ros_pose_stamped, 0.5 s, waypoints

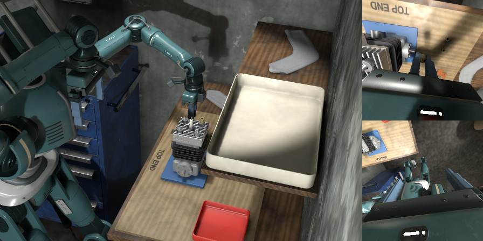R 311 -167 527, 0 0 -100, 0 -100 0, 110. L 443 378 159, 1 0 -100, 9 100 0, 13. Base. Camera 799 -1071 1240, -21 77 -60, 96 29 3
right_pose: {position: {x: 0.3107, y: -0.1665, z: 0.5267}, orientation: {x: -1.000, y: 0.000, z: 0.000, w: 0.000}}
right_gripper: {position: 0.1100}
left_pose: {position: {x: 0.4429, y: 0.3781, z: 0.1587}, orientation: {x: 0.046, y: 0.999, z: 0.000, w: 0.003}}
left_gripper: {position: 0.0129}
base: {forward: 0.0000, left: 0.0000, turn_left: 0.000}

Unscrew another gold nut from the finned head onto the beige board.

right_pose: {position: {x: 0.3111, y: -0.1665, z: 0.5271}, orientation: {x: -1.000, y: 0.000, z: 0.000, w: 0.000}}
left_pose: {position: {x: 0.4621, y: 0.4248, z: 0.0596}, orientation: {x: 0.340, y: 0.940, z: 0.001, w: 0.008}}
left_gripper: {position: 0.0000}
base: {forward: 0.0000, left: -0.0001, turn_left: 0.000}
